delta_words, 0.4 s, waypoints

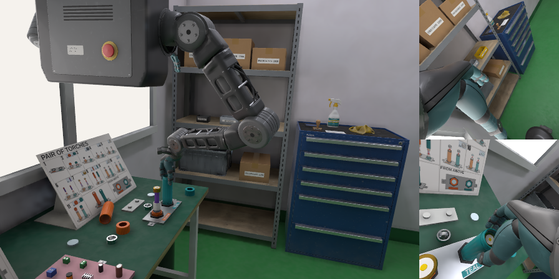R -162 438 1111, 1 100 0, -46 1 89, 53, tips 15 13 124, 24 81 125, 7 81 125, -10 40 66. L -217 -25 1529, -1 100 0, -77 0 -64, 96, tips 15 12 123, 21 -106 124, 4 -106 125, -13 -107 122. Base. Camera 563, 1 22 97, 100 -4 0

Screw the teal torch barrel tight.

R ccw 41 tipleft 1t500500500i500500500m500500500r500500500 L down 1 ccw 1 B500500499
